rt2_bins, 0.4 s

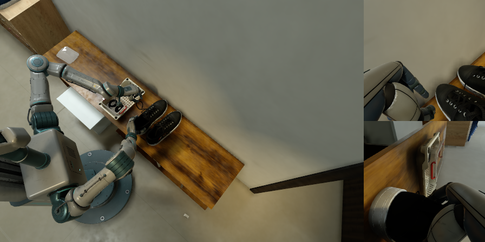R 473 144 480, 76 24 -61, -30 95 0, 72, tips 14 11 122, 21 98 121, 3 98 123, -12 93 120, -28 92 103. L 526 258 593, 20 -20 -96, -97 -19 -17, 1, tips 15 -33 122, 16 -63 122, 6 -36 86, -9 -31 78, -18 -32 69. Camera 466 -383 1849, 18 31 -94, 91 -42 4

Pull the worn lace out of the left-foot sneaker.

0 128 128 128 128 128 128 98 128 128 128 128 128 128 128 128 128 128 128 128 128 128 128 145 134 120 114 131 154 252 128 128 128 128 128 128 128 128 128 128 128 128 128 128 128
